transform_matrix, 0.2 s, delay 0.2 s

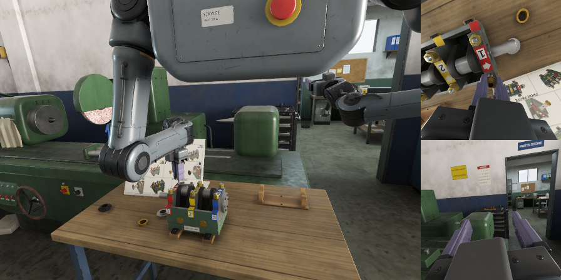R 535 -207 1333, 97 16 19, 14 -98 10, 80. L 298 328 986, 0 1 -100, 50 87 1, 16. Base. Camera -452 -54 1370, 92 29 -28, 29 -96 -5
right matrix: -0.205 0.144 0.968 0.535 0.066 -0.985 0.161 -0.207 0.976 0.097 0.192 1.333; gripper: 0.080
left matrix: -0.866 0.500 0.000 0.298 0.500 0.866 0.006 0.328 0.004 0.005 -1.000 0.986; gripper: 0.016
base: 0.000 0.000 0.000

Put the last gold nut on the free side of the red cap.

left matrix: -0.866 0.501 0.000 0.298 0.501 0.865 0.007 0.328 0.003 0.006 -1.000 0.977; gripper: 0.000
